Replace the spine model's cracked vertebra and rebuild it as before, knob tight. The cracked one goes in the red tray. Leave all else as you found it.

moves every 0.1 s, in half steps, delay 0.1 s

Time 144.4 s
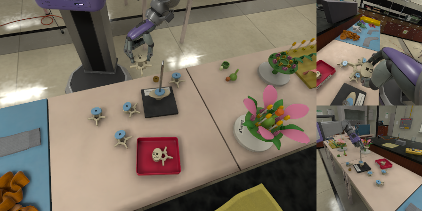C559 R494622374507591460401500483042t515516622i524573623m506572623r492528565l483531556e495580416

R595460494
R579484496
R557502500
R530510501
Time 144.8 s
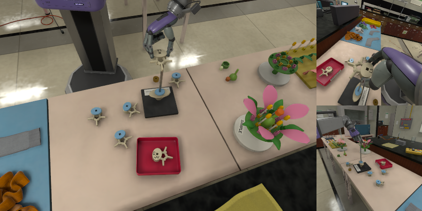C559 R511615372506591460401499483042t515516622i524573623m506572623r492528565l483531556e512573414

Rt501517496i499492499m501492498
Rt501514497i499493499m501494498
hold
hold
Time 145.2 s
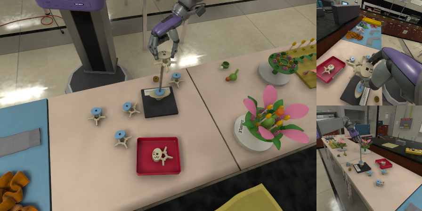C559 R514617372507591460401500483042t515516622i524573623m507573623r492528565l483531556e515574414

R497504501503498499500
R495510502505498498500t501516497i499492499m499492498
R495518502t501518496i499491499m499491498
R497526501t501520496i499490499m500490498
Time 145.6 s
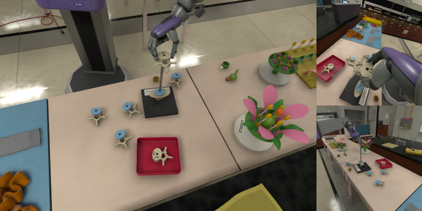C559 R513619373508592462402501482042t515516622i524573623m506573623r492528565l483531556e515575413

R498544499
R498564499t501514497i499493499m500493498
R497584501
R497592501t501515497
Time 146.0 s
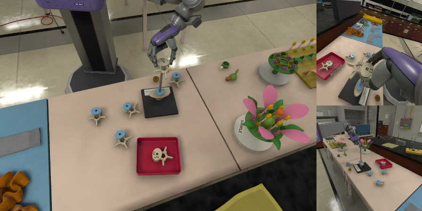C559 R514628373508592462402501482042t515516622i524573623m507573623r492528565l483531556e515581413

R497596501t502517497i499491499m500492498
R497596501t502519496i499490499m500491498
R497594501t502520495m500490497
R498594499
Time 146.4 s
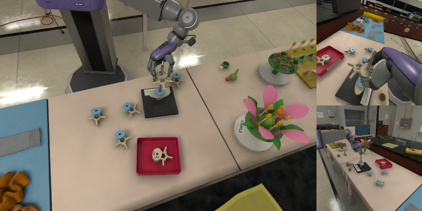C559 R513646373508592462402501482042t515516622i524573623m506572623r492528565l483531556e515597413

R500590500i499490498
R497580501t502518496
R497562501
R497540501
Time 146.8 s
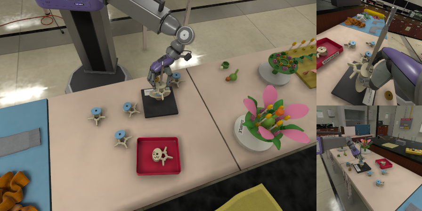C559 R513663373508592462402501482042t515516622i524573623m507572623r492528565l483531556e515612413

R500518500
Rt501513497i499493499m500494498
hold
Rt501514497
hold
Rt500507499i499496500m500496499r500500499
Rt500499500i500499500m500499500r500500501l500500501
Ri500501500m500501500r499500500l500500499
Rr500500499l500500499
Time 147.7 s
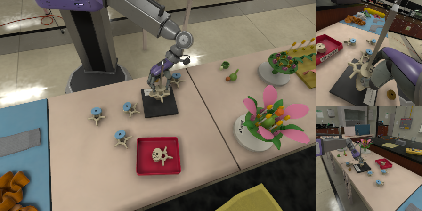C559 R514667373508592462402501482044t515515622i524574623m506573623r492528565l483531557e515617413

Rt500499500i500501500m500501500r500500499l501500500
Ri500501500m500501500l500500501
Rt500495500i500505500m500506500r500500501
Rt500493500i500509500m500512500r500501506l500500506
Rt500492500i500511500m500512500l500500510
R497498501t500496500r500500506l499500506
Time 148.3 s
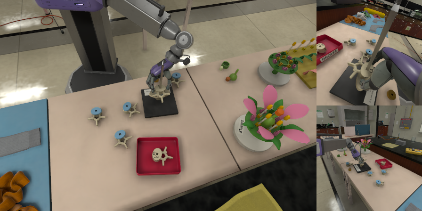C559 R514667373508592462402501482059t515508622i524581623m507583623r492529568l483531559e515617413

Rt501500500r499502507l499501508
Rt500502500
R497494507r499502505l500501506
R494484519l500501502
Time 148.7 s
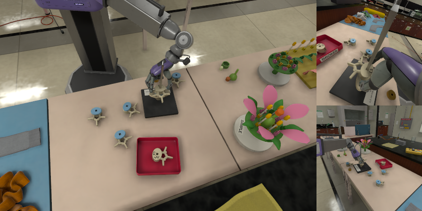C559 R513667373508592462402501482066t515507622i524587623m507588623r492531576l482532568e515617413

R485474533500492500500l500501502
R471466544500480500500
R453470540500468500500
R436480526498460499500
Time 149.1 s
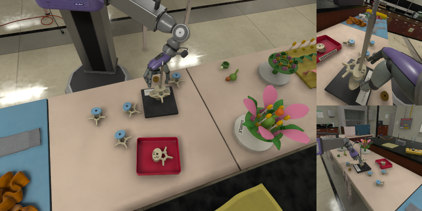C559 R510662379511592463403501475065t515507622i524587623m507588623r491531578l482532570e511613419

R429496503498456499500
R428510485498456499500
R433520470498456499500
R437526460498456499500
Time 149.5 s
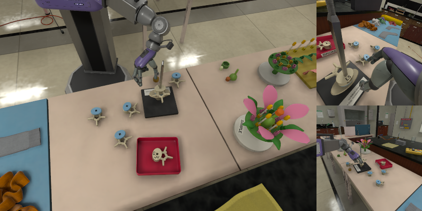C559 R498662379521592466414501449065t515507622i524587623m507588623r491531578l482532570e491612426

R441528456498456499500
R445530451497454501500
R449530448497454501500
R450532446498454499500
